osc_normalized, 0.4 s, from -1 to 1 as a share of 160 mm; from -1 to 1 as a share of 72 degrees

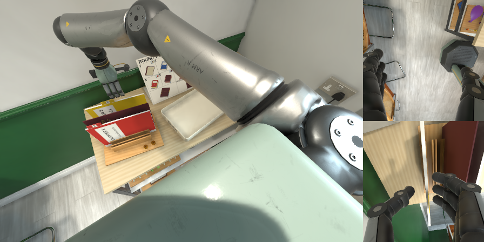R 680 -12 1058, 1 0 -100, -98 18 -1, 30, tips 0 -25 145, 23 23 147, 0 23 147, -23 23 147. L 389 583 1130, 0 0 -100, 0 -100 0, 126, tips 0 76 145, 23 -74 147, 0 -74 147, -23 -74 147. Base. Head -32 58. Camera 115 -28 1551, 44 -28 -85, -52 -85 1

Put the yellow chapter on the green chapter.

[0.002, -0.001, 0.000, 0.000, 0.000, 0.000, 0.53, 0.000, 0.000, 0.000, 0.000, 0.000, 0.000, 0.000, 0.000, 0.000, 0.000, 0.000, 0.000, 0.001, -0.002, 0.001, 0.000, 0.000, 0.000, -1.00, 0.000, 0.000, 0.000, 0.000, 0.000, 0.000, 0.000, 0.000, 0.000, 0.000, 0.000, 0.000, 0.005, 0.211, 0.001, 0.000, 0.000]
